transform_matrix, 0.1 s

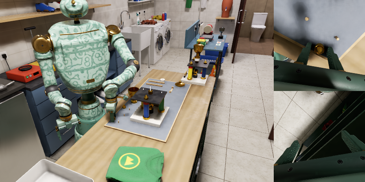R 374 -235 806, 0 0 -100, 0 100 0, 110. L 459 19 883, -1 1 -100, 81 -58 -1, 41. Base. Camera 1391 -341 1581, -77 44 -46, 51 86 -3
right matrix: -1.000 0.000 -0.001 0.374 0.000 1.000 0.001 -0.235 0.001 0.001 -1.000 0.806; gripper: 0.110
left matrix: 0.582 0.813 -0.006 0.459 0.813 -0.582 0.006 0.019 0.001 -0.009 -1.000 0.883; gripper: 0.041
base: 0.000 0.000 0.000

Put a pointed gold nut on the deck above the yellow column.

right matrix: -1.000 0.000 0.000 0.374 0.000 1.000 0.001 -0.235 0.000 0.001 -1.000 0.806
left matrix: 0.582 0.813 -0.006 0.459 0.813 -0.582 0.006 0.019 0.002 -0.008 -1.000 0.883; gripper: 0.012
